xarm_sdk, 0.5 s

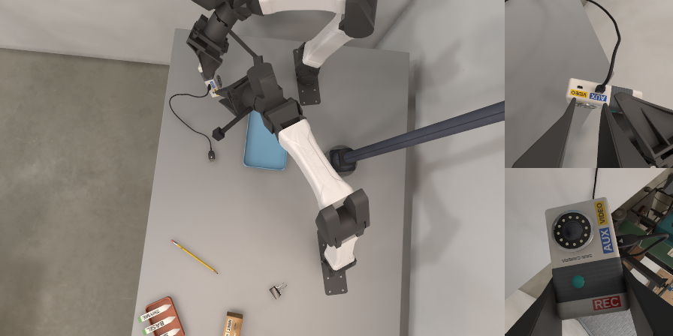R 367 -282 1006, 63 38 -68, 16 80 58, 60. L 344 -191 1028, 49 -56 -67, 28 -63 73, 26. Camera 306 118 1845, -3 -13 -99, -99 11 2
right.set_servo_cartesian([366.5, -281.5, 1005.6, 139.6, 26.1, 148.4])
right.set_gripper_position(676)
left.set_servo_cartesian([344.0, -190.9, 1027.8, 132.4, -8.8, 33.3])
left.set_gripper_position(296)

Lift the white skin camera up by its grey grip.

right.set_servo_cartesian([367.5, -281.8, 1005.6, 139.6, 26.8, 148.7])
right.set_gripper_position(561)
left.set_servo_cartesian([344.7, -198.2, 1027.6, 132.1, -8.6, 32.5])
